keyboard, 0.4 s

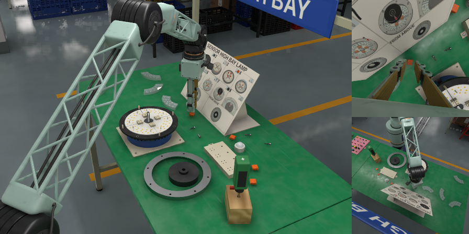R 70 851 1418, -1 100 -1, -30 -2 -95, 31. Camera 913, 0 54 84, 100 1 0

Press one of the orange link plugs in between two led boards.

> d1 f2
